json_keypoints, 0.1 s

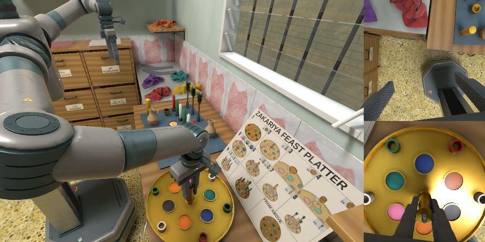R 421 -628 57, 0 0 -100, -99 -12 0, 25. L 415 195 325, 0 0 -100, 0 -100 0, 128. Base. Camera 204 -938 633, 42 70 -57, 86 -51 0
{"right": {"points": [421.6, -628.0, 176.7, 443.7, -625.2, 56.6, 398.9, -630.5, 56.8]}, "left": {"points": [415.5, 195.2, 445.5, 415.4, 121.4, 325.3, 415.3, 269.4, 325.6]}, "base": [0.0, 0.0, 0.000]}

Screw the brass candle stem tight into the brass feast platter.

{"right": {"points": [421.1, -628.7, 176.4, 436.5, -637.2, 56.4, 405.1, -619.2, 56.5]}, "left": {"points": [415.2, 195.1, 445.5, 415.3, 121.3, 325.3, 415.1, 269.3, 325.7]}, "base": [0.3, 0.1, 0.000]}
